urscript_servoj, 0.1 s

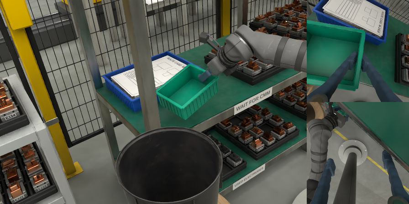R joints 107 19 -99 111 134 -97 97, 416 0 1025, 0 0 -100, 38 -93 0, 124. L joints 5 -5 -4 90 34 -64 0, 594 90 684, 63 -35 -69, -32 -93 18, 4. Camera 215 961 1207, 48 -69 -54, -86 -50 -13
servoj([1.8758, 0.3260, -1.7331, 1.9296, 2.3379, -1.6984, 1.6929]) # right
rq_move(0) # right
servoj([0.0929, -0.0902, -0.0761, 1.5675, 0.6008, -1.1113, 0.0087]) # left
rq_move(247) # left

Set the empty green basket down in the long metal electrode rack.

servoj([1.8752, 0.3265, -1.7327, 1.9293, 2.3381, -1.6981, 1.6920]) # right
servoj([0.2014, -0.0427, -0.1570, 1.3025, 0.5279, -0.8993, -0.1554]) # left
rq_move(255) # left
